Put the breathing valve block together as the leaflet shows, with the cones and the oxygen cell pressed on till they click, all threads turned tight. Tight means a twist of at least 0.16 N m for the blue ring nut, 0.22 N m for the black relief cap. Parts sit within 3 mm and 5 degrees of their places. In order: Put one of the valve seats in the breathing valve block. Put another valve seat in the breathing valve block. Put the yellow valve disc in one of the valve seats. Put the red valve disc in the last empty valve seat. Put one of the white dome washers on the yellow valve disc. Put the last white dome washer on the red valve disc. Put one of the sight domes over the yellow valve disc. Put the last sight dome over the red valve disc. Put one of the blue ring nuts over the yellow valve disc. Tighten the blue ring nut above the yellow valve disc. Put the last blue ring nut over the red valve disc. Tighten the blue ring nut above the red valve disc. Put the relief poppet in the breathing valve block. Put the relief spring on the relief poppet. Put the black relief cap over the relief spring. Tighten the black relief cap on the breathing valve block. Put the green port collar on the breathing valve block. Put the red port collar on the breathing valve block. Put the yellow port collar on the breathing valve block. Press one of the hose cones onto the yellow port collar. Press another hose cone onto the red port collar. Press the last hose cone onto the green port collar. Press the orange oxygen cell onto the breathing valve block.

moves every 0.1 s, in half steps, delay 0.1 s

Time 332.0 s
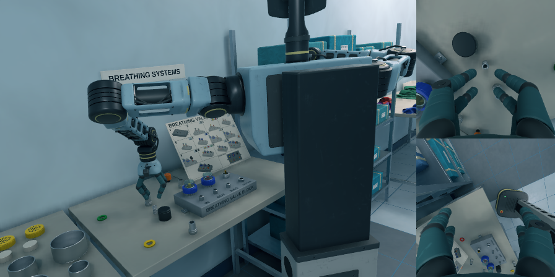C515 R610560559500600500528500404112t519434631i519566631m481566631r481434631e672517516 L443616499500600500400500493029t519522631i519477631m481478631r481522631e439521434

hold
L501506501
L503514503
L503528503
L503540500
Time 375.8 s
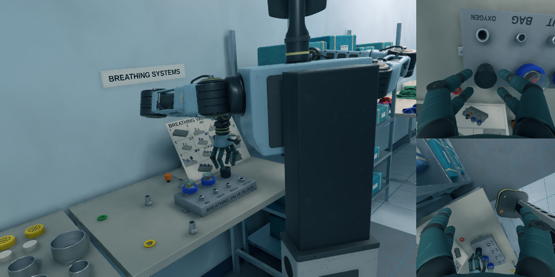C515 R610560559500600500528500404112t519434631i519566631m481566631r481434631e672518516 L512605544500600500428500430043t519530631i519470631m481470631r481529631e455531497

L500470500
L500488497
hold
L500498497
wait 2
Lt500502501i500498501m500498501r500502501
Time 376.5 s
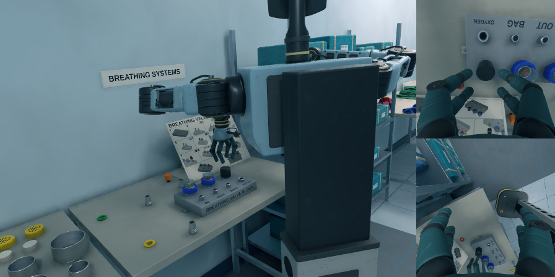C515 R610560559500600500528500404112t519434631i519566631m481566631r481434631e672518516 L512601544500600500428500430043t519530631i519470631m481470631r481529631e454530497

Lt500511502i500489502m500490502r500511502
Lt500524502i500477502m500477502r500524502
Lt500531500i500469500m500469500r500531500
Lt500526498i500472498m500472498r500528498
hold
hold
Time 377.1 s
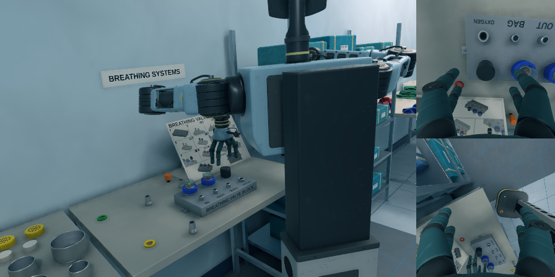C515 R610560559500600500528500404112t519434631i519566631m481566631r481434631e672518516 L512601544500600500428500430107t519563632i519439633m481439632r481561632e454530497

Li500497499
hold
L491500494500498500500t500488500i500512500m500512500r500488500
L476500488500492500500m500512500r500488500
L447504474500480500500i500511500m500511500r500489500
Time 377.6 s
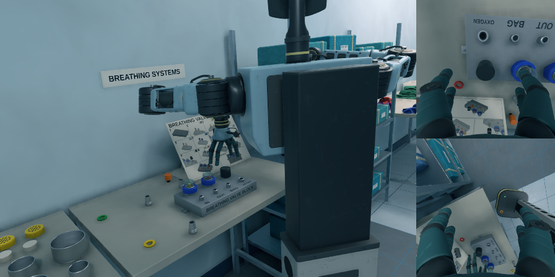C515 R610560559500600500528500404112t519434631i519566631m481566631r481434631e672518516 L511601543500600500429500429098t519557632i519442632m481442632r481558632e453530496

L416506460500464500500t500491499i500510499m500510499r500490499e451494433
L392508451500450500500t500490499i500510499m500511499r500489499e442494410
L379508447500438500500t500490496i500511496m500511496r500489496e443496398
L376510444500430500500t500488488i500512489m500512489r500488489e450496393
L376510444500424503500t500483482i500517482m500517482r500483482
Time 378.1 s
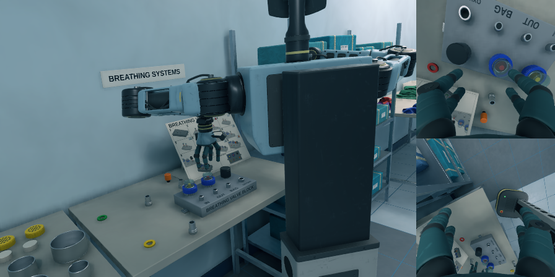C515 R610560559500600500528500404112t519434631i519566631m481566631r481434631e672517516 L490603535500600500458500409068t519542627i519458628m481458628r481542628e442529477

L379510444499418501500t500486484i500515484m500515484r500485484
L379510444499414501500t500490489i500511488m500511488r500489488
L377510443499410501500t500492494i500509492m500508492r500492492
L376510444500408503500t500499500i500502499m500502499r500498499
L376508444500404503500t500496498i500506497m500506497r500494497
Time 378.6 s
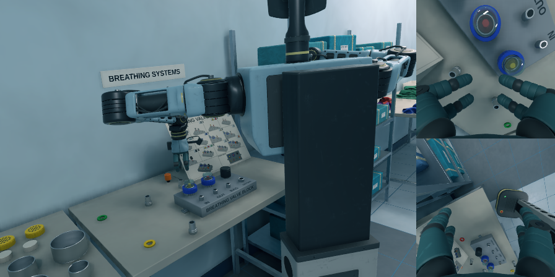C515 R610560559500600500528500404112t519434631i519566631m481566631r481434631e672517516 L464605523500600500520500402033t519524610i519475611m481475611r481525611e437529455

L378510445500404500500t500498499i500502498m500502498r500498498
L379508444500402500500t500498498i500501498r500499498
L379508444500404500500t500499499i500502499m500502499r500498499
L379508444500404503500i500501500m500501500r500499500
L378510445500406503500i500501500r500499500
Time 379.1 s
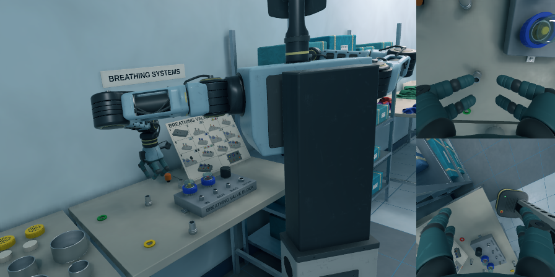C515 R610560559500600500528500404112t519434631i519566631m481566631r481434631e672517516 L438607512501600500579500438029t519523609i519478609m481478609r481523609e438527439

L378510445500410503500e508500469
L378512445499414501500e507504479
L380514445499418501500e505506489
L380518445499424501500
L383526445500430503500
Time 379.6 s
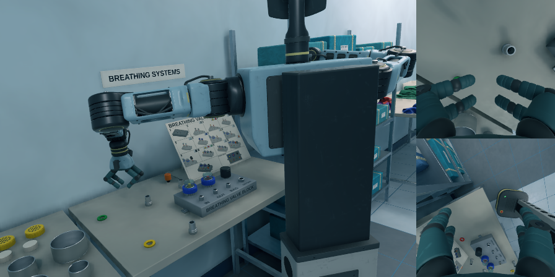C515 R610560559500600500528500404112t519434631i519566631m481566631r481434631e672518516 L412610501501600500600499497028t519522609i519478609m481478609r481522609e439528435

L386538448500438503500
L403544456500450503500
L433544471500464503500
L463534484500480503500
hold
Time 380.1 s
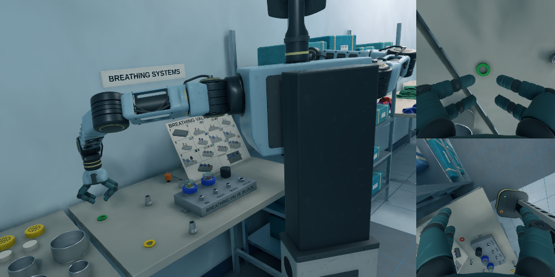C515 R609560559500600500528500404112t519434631i519566631m481566631r481434631e672518516 L393619493501600500595500532028t519522609i519478609m481478609r481522609e438529441

hold
hold
L503498500501500501500
hold
hold
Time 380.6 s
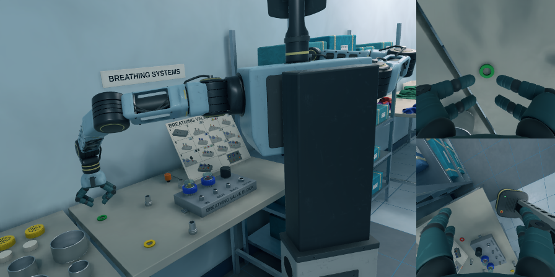C515 R610560559500600500528500404112t519434631i519566631m481566631r481434631e672518516 L393620493500600500595500533028t519522609i519478609m481478609r481522609e438529441

L504508501
L506520503
L506538503
L504552501
L501560499500500500500
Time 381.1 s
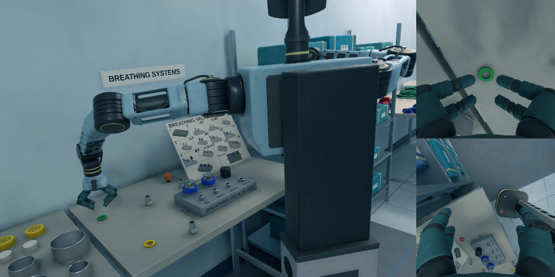C515 R610560559500600500528500404112t519434631i519566631m481566631r481434631e672518516 L393625494500600500595500533028t519522609i519478609m481478609r481522609e437530445

L501560499
L501552499
L503540497
L504522499
hold
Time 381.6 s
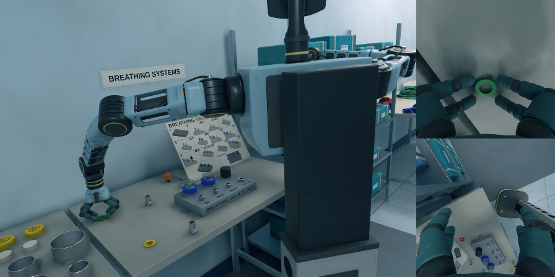C515 R609560559500600500528500404112t519434631i519566631m481566631r481434631e672518516 L393636494500600500595500533028t519522609i519478609m481478609r481522609e437533452

hold
Lt500495500i500505500m500505500r500495500
L501502499
Li500505500m500505500r500495500
Lt500495500i500505500m500505500r500495500
